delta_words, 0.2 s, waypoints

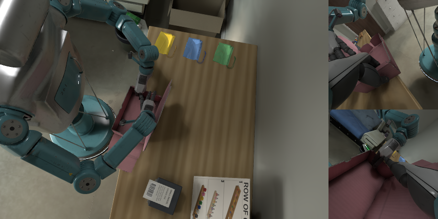R 4 1037 310, -1 100 -2, 25 3 97, 29, tips 57 104 74, 27 143 98, 5 153 102. L -30 1090 437, 0 100 0, 19 0 98, 4, tips 14 -41 124, 19 -58 125, 4 -61 125. Base. Camera 1919, 8 95 30, 100 -8 0

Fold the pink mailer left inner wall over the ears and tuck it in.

R left 1 up 1 away 5 ccw 1 close 1t499500500i500501498m500500500 L left 5 away 4 ccw 1 close 4t506467482i501522489m501512494 B500500500
